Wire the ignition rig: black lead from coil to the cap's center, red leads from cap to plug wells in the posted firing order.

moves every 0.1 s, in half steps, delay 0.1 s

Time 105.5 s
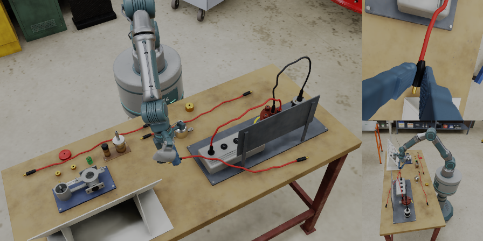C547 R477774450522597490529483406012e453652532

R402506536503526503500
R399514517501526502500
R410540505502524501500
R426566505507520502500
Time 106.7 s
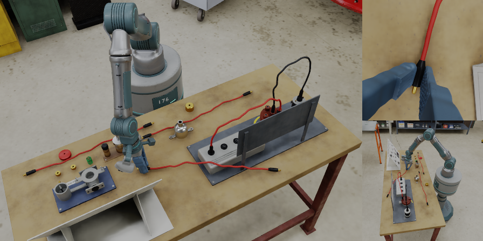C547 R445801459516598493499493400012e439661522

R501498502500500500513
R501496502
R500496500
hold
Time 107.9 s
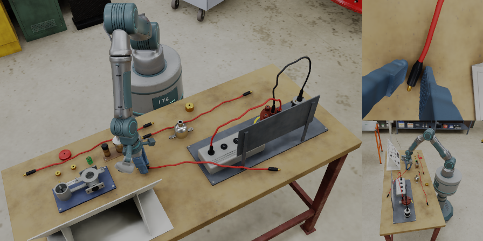C547 R445801458516598493499493400025e439661522

R499450504497476505500
R500470506498458509500
R501486502501448510500
R501488504503446510500
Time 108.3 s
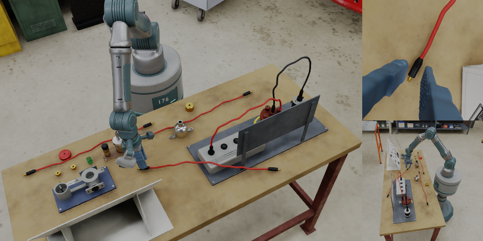C547 R444793459514599494516492402025e440657526

R499490504503446510500
R499488504503446512500
R502490506503446512500
R502490506505446511500
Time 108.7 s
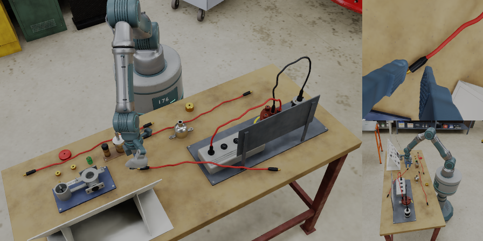C547 R444791459508600501553496415025e442658526

R501490504505446511500
R501490504507448510500
R501488504507448510500
R502490506507448510500
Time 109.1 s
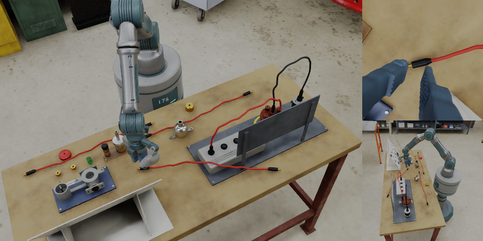C547 R445789459499600507582504442025e445658525

R501490504509448510500
R501490504512448511500
R501490504512448511500
R502490506512448511500
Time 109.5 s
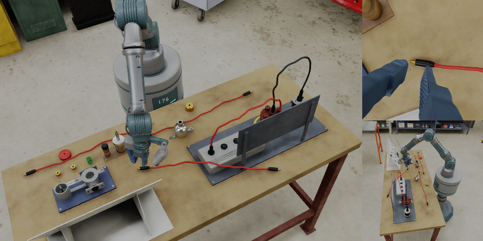C547 R445788460489599511597513478025e449659524

R502488506513448511500
R501490504516448512500
R503490503516450512500
R503490503516450512500
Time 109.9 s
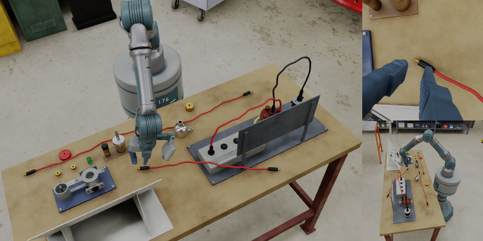C547 R445786460476596514596521517025e453661523

R501488504518450512500
R501490504518450513500
R503490503521452515500
R503490503521452515500
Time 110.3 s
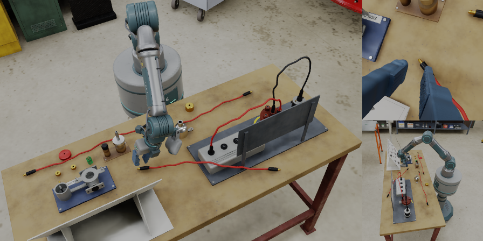C547 R445785460463592515581524554025e458662522

R503488503523454514500
R501488504523454516500
R503490503525454516500
R503490503527454515500
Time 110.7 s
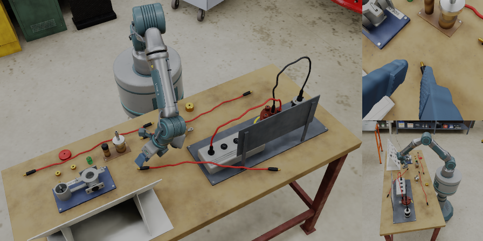C547 R446783460449585514555519581025e463664521

R503488503528456517500
R503488503528458519500
R507488504528458519500
R508492506526460518500
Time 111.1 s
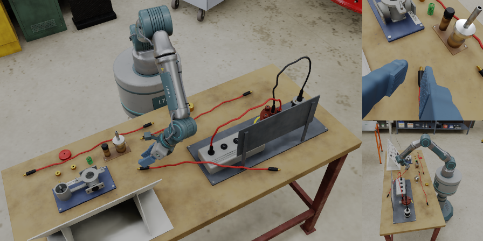C547 R446781461435575512524505597025e468667521

R502510508518474512500
R494528508
R493524504
hold
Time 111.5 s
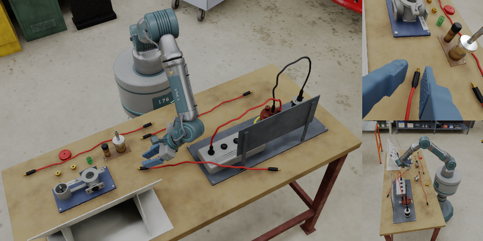C547 R447783461428568508504493600025e472670519

hold
hold
R498512507
R493528510
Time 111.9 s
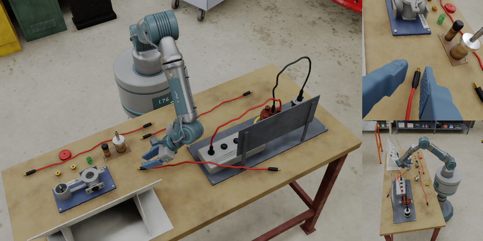C547 R446785462428568508505493600025e472670519

R489536513
R489534513
R491536511499500498500
R490538507
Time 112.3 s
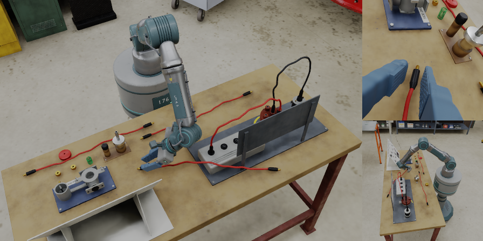C547 R444792464428568508505493600025e472673517

R490530507
R493520504
R497508503
hold
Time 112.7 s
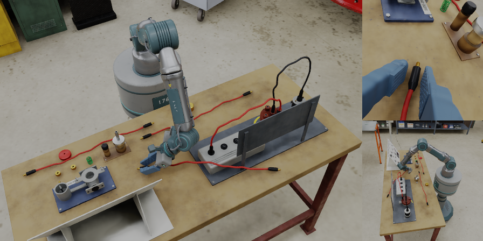C547 R442798465428569508505493600025e472677514

hold
hold
R501496504500500500475
hold
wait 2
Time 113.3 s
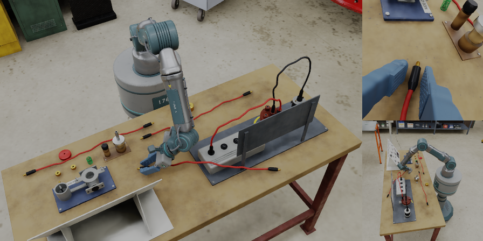C547 R442799465428569508505493600024e472677514

hold
hold
hold
hold
R501470502
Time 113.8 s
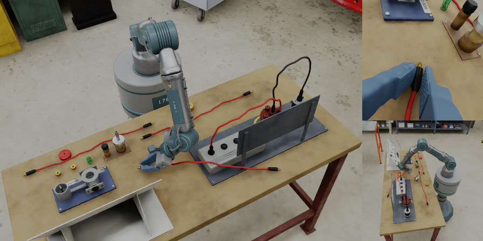C547 R442799465428569508505493600013e472677514

R499440502
R493410506498502499500
R488398508497502497500
R486390508496504495500
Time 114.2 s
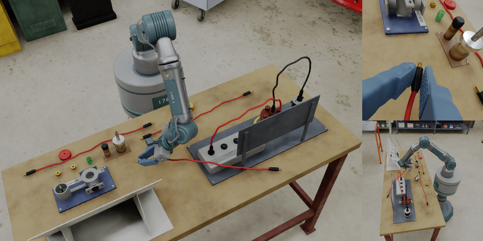C547 R442786465429570508505494600013e470670519

R482390509496508493500
R482390509492510488500
R480392510491512484500
R480390510491514482500
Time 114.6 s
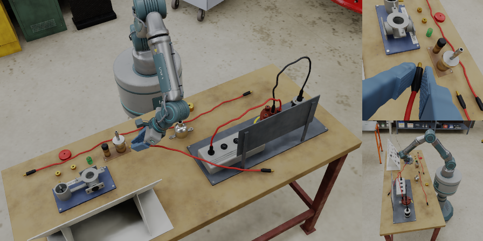C547 R438763466435575508510498599013e463655531

R478392510488514481500
R476394511488514479500
R468396513488514479500
R458402514488514481500
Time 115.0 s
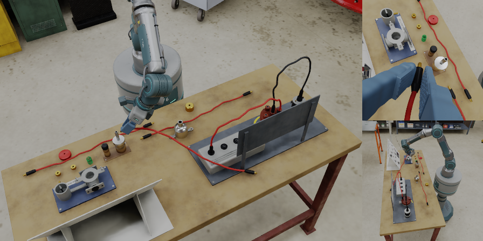C547 R433741468448585507520504598013e454643545

R447408517488514481500
R435418521488514481500
R424430524488516481500
R412446525488516481500
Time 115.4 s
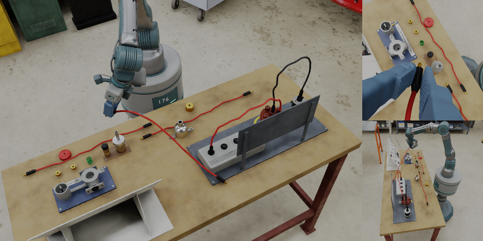C547 R421723471462592504531509595013e446636558

R406462527488514481500
R402478528488514481500
R401490531488514481500
R399496533488514481500
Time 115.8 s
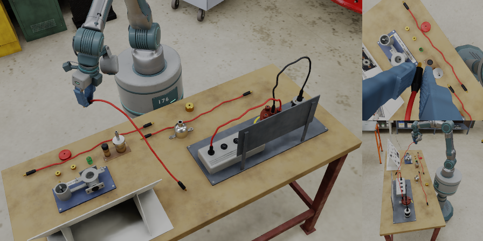C547 R401717476476597499543511589013e439633567

R403498540488514481500
R426498555486514481500
R461498567486514481500
R525496564488514481500
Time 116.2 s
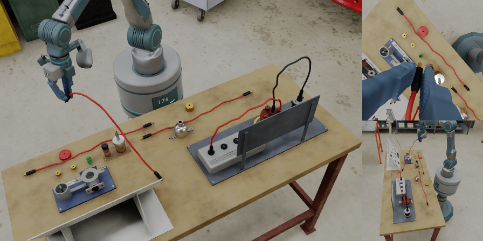C547 R383717485491599492554512583013e433632572

R579498550488514479500
R608498536488514479500
R610498529490514478500
R611498524489514476500
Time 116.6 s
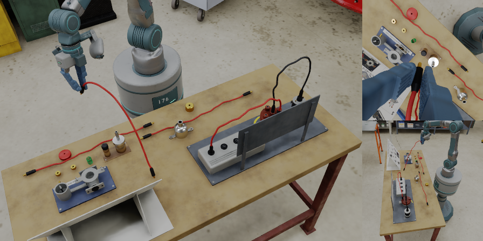C547 R399717494503598483564512576013e439629586

R612498522487514477500
R614496521487512477500
R614494521487512477500
R614496519487514475500
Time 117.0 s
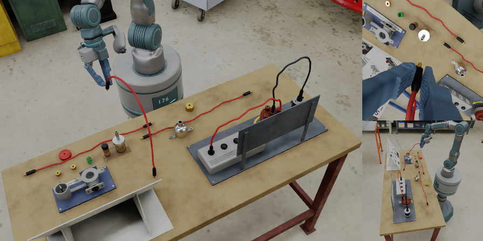C547 R422717498515595473573508568013e446628599

R613496517487514477500
R613496517488512479500
R613496517490510478500
R613496517491508482500
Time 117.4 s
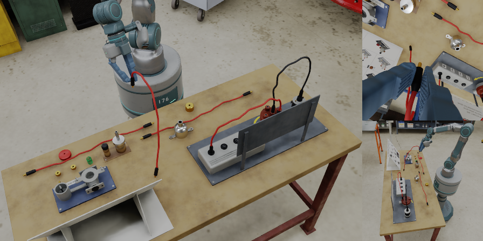C547 R446717501525589463580502560013e449629612

R613494517492506486500
R613496517495504489500
R613498517498502492500
R611500516
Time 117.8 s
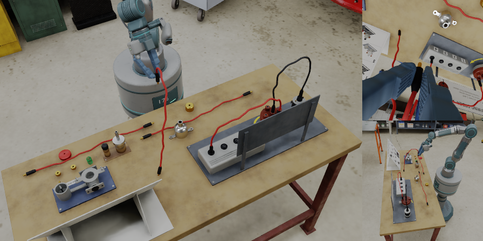C547 R469717504530585458583498556013e445631622

R611500516
R611502516
R613506517
R613510517
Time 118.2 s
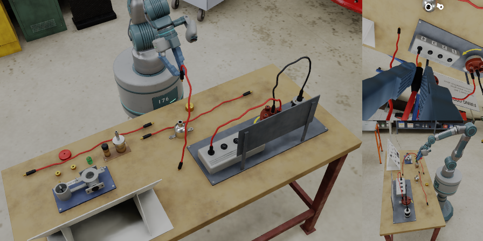C547 R491718507530585458583498555013e437631619

R613510515499498496500
R611514516
R611520518
R609524519
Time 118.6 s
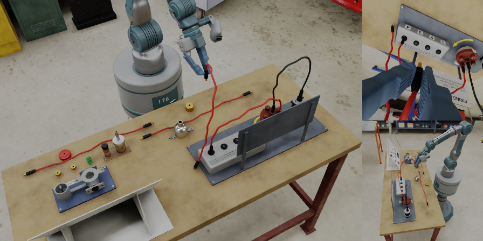C547 R514721510531585457583498556013e437629607

R609530517
R604536516
R602544514
R594556515
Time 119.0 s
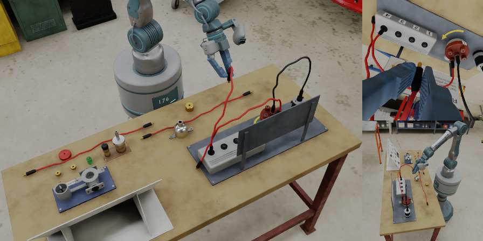C547 R536728513531585457583498556013e448628595

R587566513
R580576510
R573582508
R571586507
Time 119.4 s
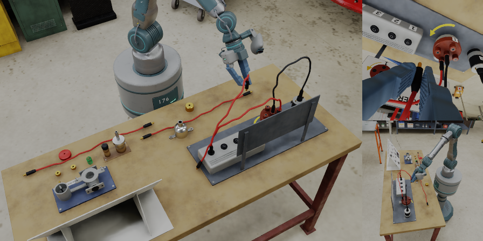C547 R553743515531585458583498556013e465631585

R570586503
R570584490
R566576477
R550556471
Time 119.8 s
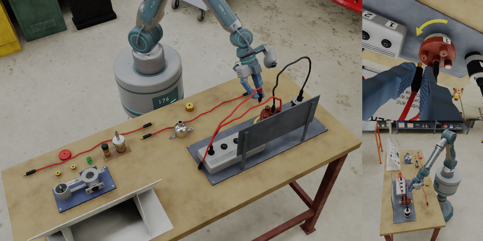C547 R568761514531585458583498556013e484638576

R531534470
R513512482
R502502493
hold
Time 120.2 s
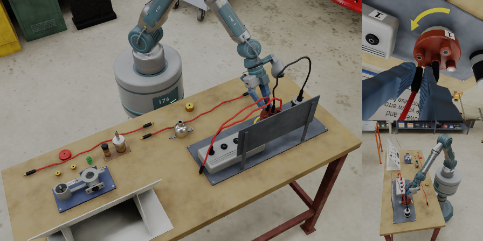C547 R574768510531585458583497556013e494645570

hold
hold
hold
R496498499
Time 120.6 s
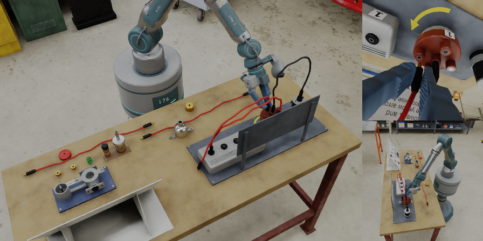C547 R574768510531585458583498556013e494645570

hold
hold
hold
R496496501
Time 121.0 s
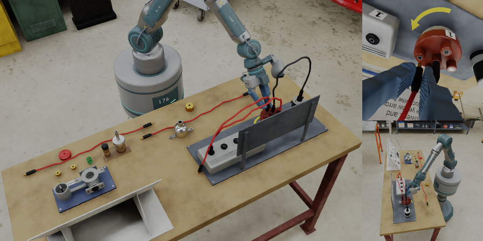C547 R574768509531585458583498556013e494645570

hold
hold
hold
hold
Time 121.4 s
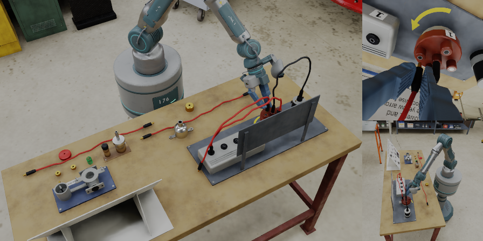C547 R573768509531585458583498556013e494645570

hold
hold
hold
hold
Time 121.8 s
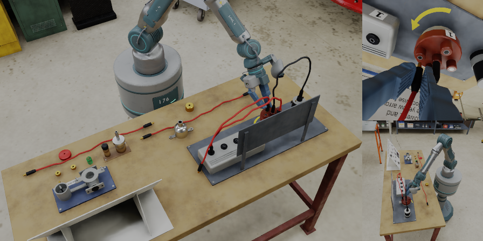C547 R574768509531585458583498556013e494645570

hold
hold
hold
hold
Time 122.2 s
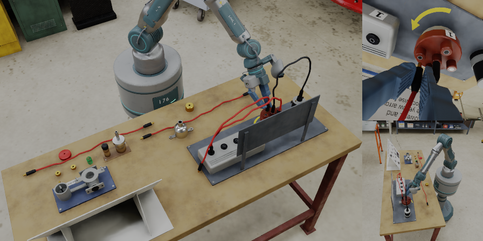C547 R574768509531585458583498556013e494645570

hold
hold
R495504497498500499500
R495510497497500497500
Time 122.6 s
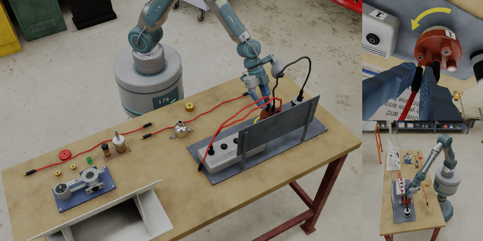C547 R574768509531585458583498556013e494645570

R496512499
R496512501
R496512501
R496512501
